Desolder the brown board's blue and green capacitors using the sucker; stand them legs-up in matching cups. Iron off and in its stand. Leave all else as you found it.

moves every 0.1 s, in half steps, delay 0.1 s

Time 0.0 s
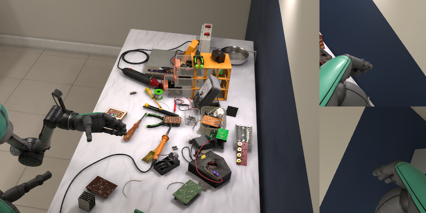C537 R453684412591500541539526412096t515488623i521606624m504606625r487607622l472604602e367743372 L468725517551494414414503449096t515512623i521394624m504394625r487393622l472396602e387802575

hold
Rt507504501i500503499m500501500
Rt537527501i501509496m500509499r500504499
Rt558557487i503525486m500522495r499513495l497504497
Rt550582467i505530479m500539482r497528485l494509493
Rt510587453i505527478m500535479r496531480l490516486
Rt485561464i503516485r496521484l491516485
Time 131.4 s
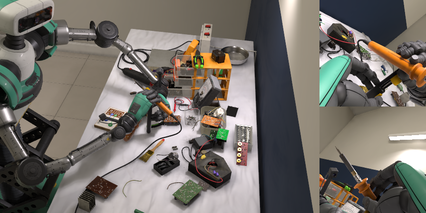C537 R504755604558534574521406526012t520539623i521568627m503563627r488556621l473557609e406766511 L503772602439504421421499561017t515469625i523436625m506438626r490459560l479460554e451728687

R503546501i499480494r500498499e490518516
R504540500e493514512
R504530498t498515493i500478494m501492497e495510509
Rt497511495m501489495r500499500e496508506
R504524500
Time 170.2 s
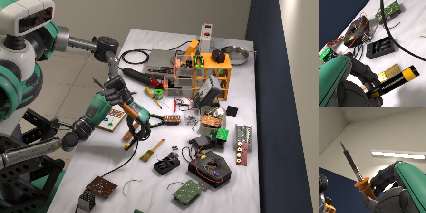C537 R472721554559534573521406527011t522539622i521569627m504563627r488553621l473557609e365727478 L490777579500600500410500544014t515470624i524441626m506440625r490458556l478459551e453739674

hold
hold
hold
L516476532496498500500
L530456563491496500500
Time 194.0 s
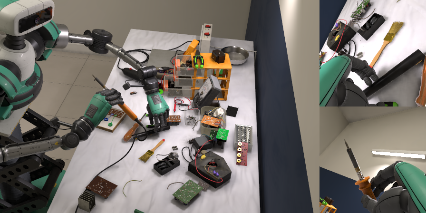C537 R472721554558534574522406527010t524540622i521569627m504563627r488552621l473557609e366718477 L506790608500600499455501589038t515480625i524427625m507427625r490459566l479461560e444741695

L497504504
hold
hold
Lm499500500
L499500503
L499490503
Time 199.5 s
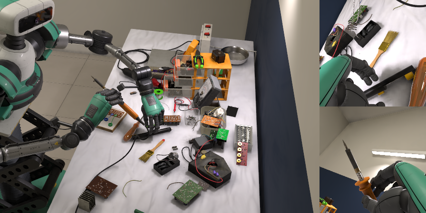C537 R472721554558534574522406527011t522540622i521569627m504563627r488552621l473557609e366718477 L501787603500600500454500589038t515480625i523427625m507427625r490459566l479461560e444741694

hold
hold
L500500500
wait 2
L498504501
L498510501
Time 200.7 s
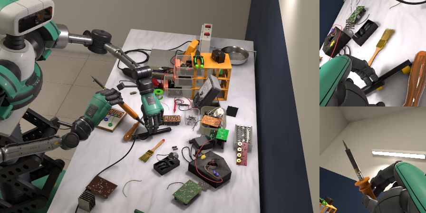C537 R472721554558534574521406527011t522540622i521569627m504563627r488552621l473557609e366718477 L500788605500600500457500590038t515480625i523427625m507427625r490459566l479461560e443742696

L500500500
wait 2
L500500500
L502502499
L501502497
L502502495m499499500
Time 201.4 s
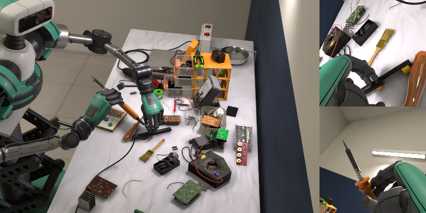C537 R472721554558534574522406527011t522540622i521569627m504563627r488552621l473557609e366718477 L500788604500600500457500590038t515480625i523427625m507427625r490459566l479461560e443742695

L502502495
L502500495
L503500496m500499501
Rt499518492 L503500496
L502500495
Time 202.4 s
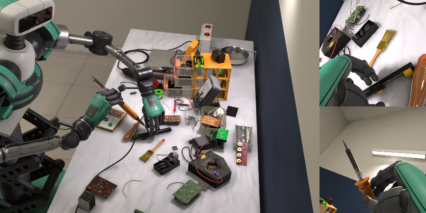C537 R472721554558534574522406527011t522540622i521569627m504563627r488552621l473557609e366718477 L501789602500600500457500590038t515480625i523427625m506426626r490459566l479461560e444742693

hold
hold
L497496504500504500500
L496496506500508500500
L495496509500508500500
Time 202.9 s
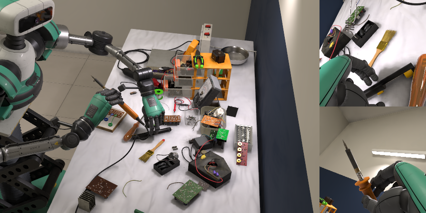C537 R472721554558534574522406527011t522540622i521569627m504563627r488552621l473557609e366718477 L501789603500600500459500591038t515480625i523427625m506427626r490459566l479461560e444742694

L496498511500506500500
L494500512500504500500
L495502509
hold
L499502503
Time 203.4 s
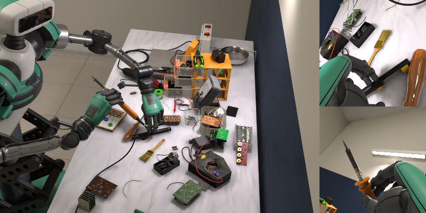C537 R472721554558534574522406527011t522540622i521569627m504563627r488552621l473557609e366718477 L500788605500600500462500593038t515480625i523427625m506426626r490459566l479461560e443742695

Lm501500499
hold
hold
hold
hold
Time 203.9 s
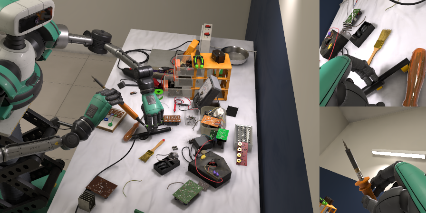C537 R472721554558534574522406527011t522540622i521569627m504563627r488552621l473557609e366718477 L500788605500600500462500593038t515480625i523426625m507426625r490459566l479461560e443742695

Lm500501501
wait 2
L498502501m499501500
hold
L499502498
L501502497
L501500497
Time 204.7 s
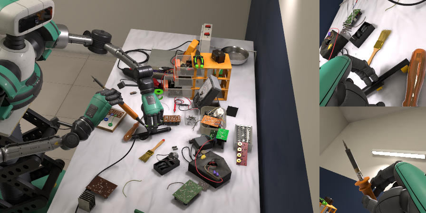C537 R472721554558534574522406527011t522540622i521569627m504563627r488552621l473557609e366718477 L500788605500600500462500593038t515480625i523427625m506427625r490459566l479461560e443742695

L501500497
L503500496
L503500496
L501500497m501500501
L501500497m501500500
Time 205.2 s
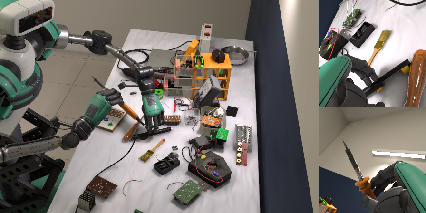C537 R472721554558534574522406527011t522540622i521569627m504563627r488552621l473557609e366718477 L501789604500600500462500593038t515480625i523427625m506427625r490459566l479461560e444742694

L500500496
L500502496
Lm500499500
L500500500
hold
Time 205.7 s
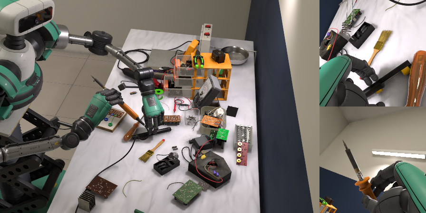C537 R472721554558534574522406527011t522540622i521569627m504563627r488552621l473557609e366718477 L501789603500600500462500593038t515480625i523427625m507427625r490459566l479461560e444742694

hold
L504496494495500498500t500499500i500501500m500501500
L506494486489500496500t500493499i500502500m499503499r500500499l500500499
L507498483486502494500t500497500m500502500r500501500
L507504483483502493500t500496500m500502500
L505514491488500494500t501490498i500505499m500505499r500500498l500499498
L501520497t500499500i500501500m500501500r500499500l500499500
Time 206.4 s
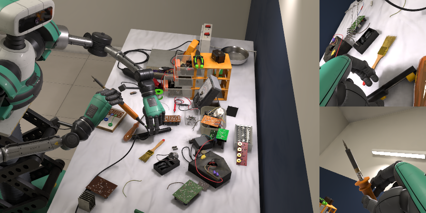C537 R472721554558534574522406527011t522540622i521569627m504563627r488552621l473557609e366718477 L503789599504599489463511592031t515475624i523429625m507429625r490460566l479461559e443745694

L498514501t500503500i500501500l500500501
Lr500500501
Lt500504501
hold
hold
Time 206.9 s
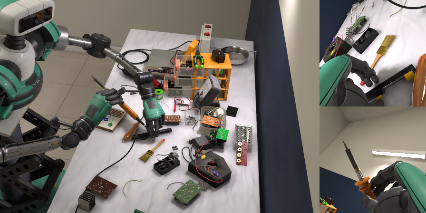C537 R472721554558534574522406527011t522540622i521569627m504563627r488552621l473557609e366718477 L503792599505599489463512592030t515476624i523430625m506430625r490460566l479461560e442746694

hold
L500502500
L500506500
L500510500
L500500500t500499499
hold
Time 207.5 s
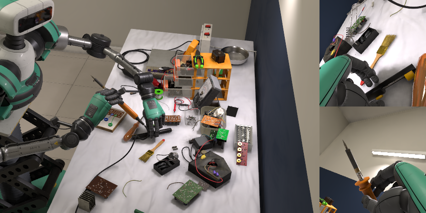C537 R472721554558534574521406527011t522540622i521569627m504563627r488552621l473557609e366718477 L503792599505599489463512592031t515477625i523430625m506430625r490460566l479461560e442746694

hold
hold
hold
hold
L500500500t500497500i500504500m500504500
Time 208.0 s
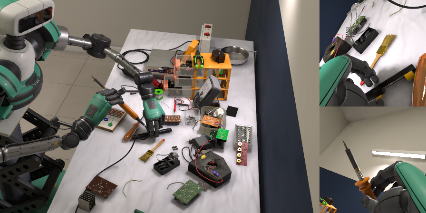C537 R472721554558534574522406527011t522540622i521569627m504563627r488552621l473557609e366718477 L503792599505599489463512592030t515476624i523430625m506430625r490460566l479461560e442746694

L497502499
L497502499i500504500m500505500
Lt500497500i500504500m500505500
Li500504500m500505500
Lt500497500i500504500m500505500
Lt500502500i500504500m500499500
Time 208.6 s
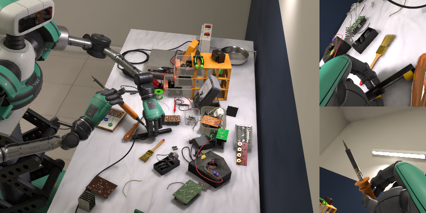C537 R472721554558534574522406527011t522540622i521569627m504563627r488552621l473557609e366718477 L502792599505599489463512592021t515473624i523437625m507437625r490460566l479461560e442746694

Lt500499500i500500499m500501500
Lt501497499m500501499r500500498l500500498
Lm500503499r500500497
Li500501500m500502499l501500498
Lr500499498l500499498
Lt500497500
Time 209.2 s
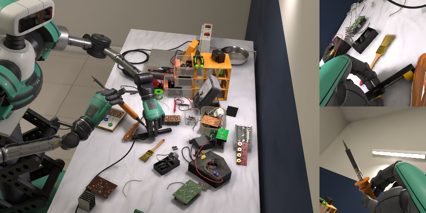C537 R472721554558534574522406527011t522540622i521569627m504563627r488552621l473557609e366718477 L502792599505599489463512592020t515473624i524437625m507438625r490459563l479460557e442746694

hold
hold
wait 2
L500502500503500501500
L502502499505500502500
L501502497506500504500
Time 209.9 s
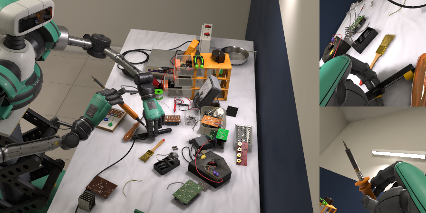C537 R472721554558534574522406527011t522540622i521569627m504563627r488552621l473557609e366718477 L502792599504599490463511592019t515472624i524437625m507437625r490459562l478460556e442746693

L501502497509500505500
L502502499508500503500
L500500500508500503500
L499502498508500503500
L499502498506500504500
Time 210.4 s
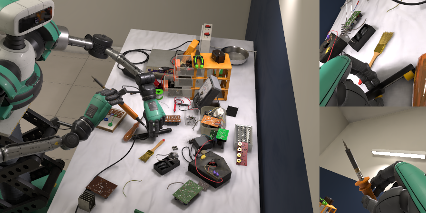C537 R472721554558534574522406527011t522540622i521569627m504563627r488552621l473557609e366718477 L503792599501600497463503593020t515472624i524437625m507438625r490459562l478460556e444745691

L500502500504500503500
hold
hold
hold
hold
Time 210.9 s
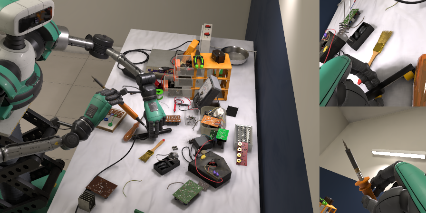C537 R472721554558534574522406527011t522540622i521569627m504563627r488552621l473557609e366718477 L503792599500600500463500593020t515472624i524437625m507438625r490459562l478460556e445744689

L505492502
L512478506
L513458505
L512442507
L516426519
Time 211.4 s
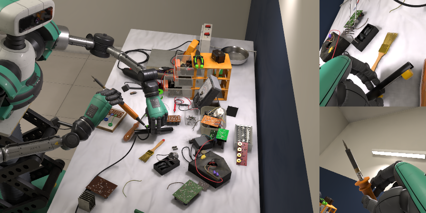C537 R472721554558534574522406527011t522540622i521569627m504563627r488552621l473557609e366718477 L505787600500600500463500593018t515471624i524438625m507438625r490459562l478460556e446743689

L521418534498498501500i500501500m500501500r500500499
L525426543493494503500t500500501i500500501m500501501r500501504l501501503
L517456532491494504500t500497501i500503501m500504501
Lt500496500i500504500
Lt500494500i500506500m500505500l500500501
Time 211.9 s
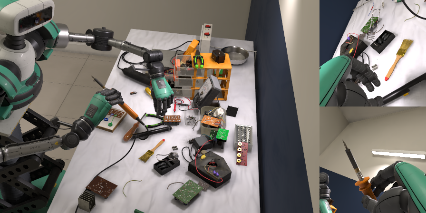C537 R472721554558534574522406527011t522540622i521569627m504563627r488552621l473557609e366718477 L509771607498600495460504592013t515469625i524440626m507441626r491460566l479461559e446737692

Lt500495500i500506500m500506500
Lt500496500i500505500m500506500
L498500501t500501500i500499500m500495500
L488518503507502501500t500508500i500489500m500488500
L478540506514504502500t500513500i500484500m500483500
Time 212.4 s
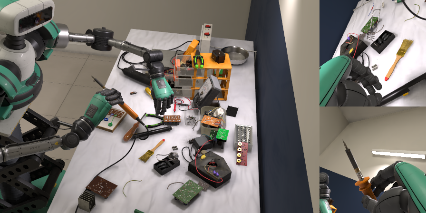C537 R472721554558534574522406527011t522540622i521569627m504563627r488552621l473557609e366718477 L509771607498600496460503592004t515464624i524445626m507445626r491460566l479461559e446737693

L474552506516504501500
L474552506516504501500
L481542502
L489534501505502502500
L496526502
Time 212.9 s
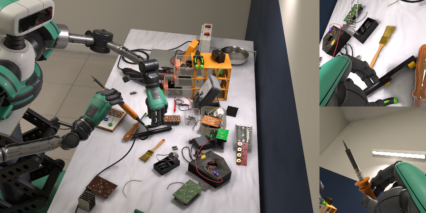C537 R472721554558534574522406527011t522540622i521569627m504563627r488552621l473557609e366718477 L504784609497600507463492593030t515476624i524430626m507430626r491460566l479461559e445740693

L498522501
L500514500
hold
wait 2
L500500500
L500502500
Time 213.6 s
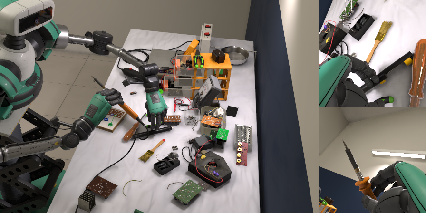C537 R472721554558534574522406527011t522540622i521569627m504563627r488552621l473557609e366718477 L503788609496600508463491593031t515476624i524430626m507430626r491460566l479461559e445741692

L498504501
L498504501
L500502500
L501502497
L502502495
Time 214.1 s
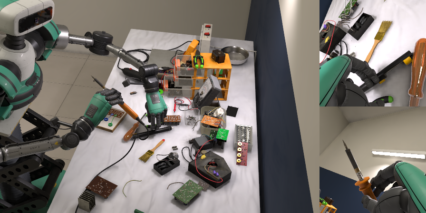C537 R472721554558534574522406527011t522540622i521569627m504563627r488552621l473557609e366718477 L503788609496600508463491593030t515476624i524431625m507430625r491460566l479461559e445742692

L504502494
L504502494
L503502492i500498500m499498500
L501502493i500497500
L502502495
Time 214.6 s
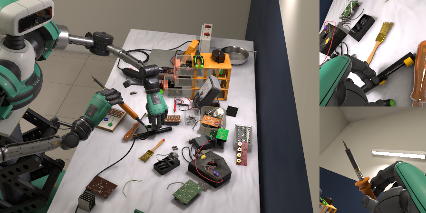C537 R472721554558534574522406527011t522540622i521569627m504563627r488552621l473557609e366718477 L504788607497600508463492593029t515476624i523432625m506431625r491460566l479461559e446742691

L502502495i501496501
L504502494i501495501
L503502492i501495502
L501502493i501494502m501499501
L501504493
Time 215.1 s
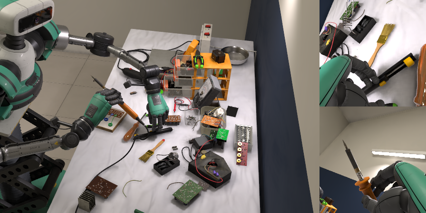C537 R472721554558534574521406527011t522540622i521569627m504563627r488552621l473557609e366718477 L505788606497600508463492593030t515476624i524432625m506430625r491460566l479461559e446742689

L502506495i501494501m500501500
L500506496
Li500498500
hold
Li500501500
Li500502500
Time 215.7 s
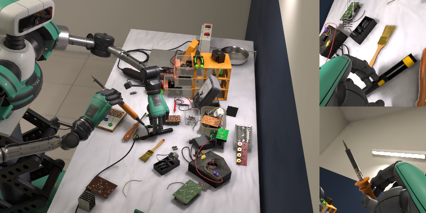C537 R472721554558534574522406527011t522540622i521569627m504563627r488552621l473557609e366718477 L505788604497600508463492593033t515476624i524426626m506430625r491460566l479461559e447742688

L500502500i500503500
Li499504500
L501498497i499504499
L502496495i499504499
L501494488499500498500t500502500i500500499m500497500
L494496483494500496500i500498500
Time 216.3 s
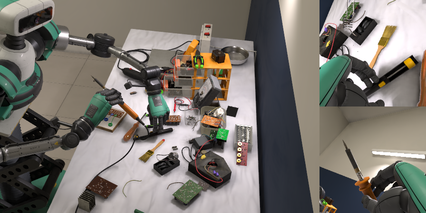C537 R472721554558534574522406527011t522540622i521569627m504563627r488552621l473557609e366718477 L506787603496600508463491593031t515476624i523430625m506430625r491460566l479461559e447742687

L488498479491500495500t500502500
L486502480491498495500
L488502484491498495500i500499500
hold
hold
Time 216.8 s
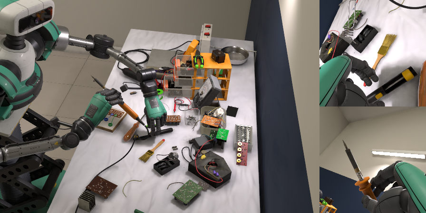C537 R472721554558534574522406527011t522540622i521569627m504563627r488552621l473557609e366718477 L503788598500600501462499593035t515478624i523428625m506428625r491460566l479461559e446744688

hold
L504508503
L506518504500498500500
L505520502500496500500
L503516501
L500514500
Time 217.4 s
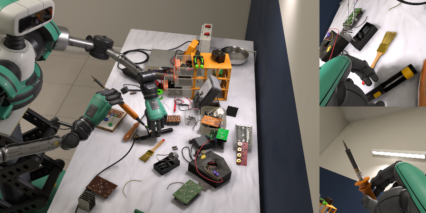C537 R472721554558534574522406527011t522540622i521569627m504563627r488552621l473557609e366718477 L504790599500600501461499592036t515478624i523428625m506428625r491460566l479461559e446745688

L498514501
hold
hold
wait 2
Lt500497500i500502500m500503500
Lt500495500i500505500m500505500
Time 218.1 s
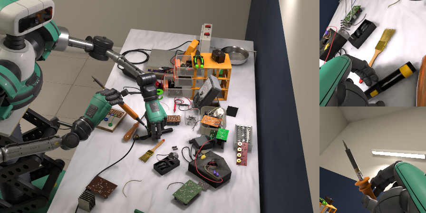C537 R472721554558534574522406527011t522540622i521569627m504563627r488552621l473557609e366718477 L504793599500600501461499592035t515478624i523428625m506428625r491460566l479461559e445746688

hold
Lt500495500i500505500m500505500
Lt500495500i500505500m500505500
Lt500495500i500505500m500505500
Lt500495500i500505500m500505500
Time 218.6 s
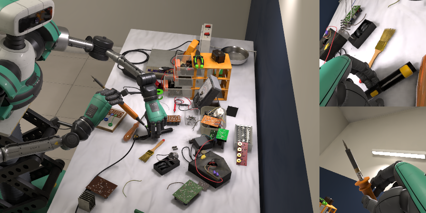C537 R472721554558534574522406527011t522540622i521569627m504563627r488552621l473557609e366718477 L504793599500600501461499592022t515473625i523435625m506435625r491460566l479461559e445746688

Lt500495500i500505500m500505500
Lt500494500i500505500m500505500
Lt500498500i500505500m500501500
Lt500494498i500502499m500502498
Lt501490497i499503499m500504498r500500498l500500498
